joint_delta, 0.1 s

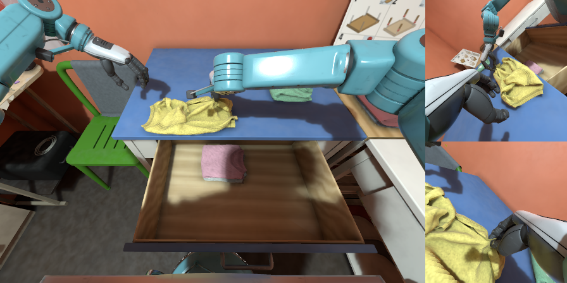R joints 112 16 -103 95 45 -70 88, 646 -12 831, 19 1 -98, 98 6 19, 0, tips 14 46 121, 23 55 125, 4 55 125. L joints 98 38 -62 53 114 -89 -70, 643 248 887, 1 -14 -99, -6 99 -14, 42, tips 15 -18 124, 22 -76 125, 4 -76 126. Torso joints 142. Base. Head 0 55. Camera 218 0 1181, 57 0 -82, 0 -100 0

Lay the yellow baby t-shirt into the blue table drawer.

R488514476582377457592500t505525487i496479489m501489494 L500500500500500500500501t500500500i500500500m500500500 B500500500 E500500
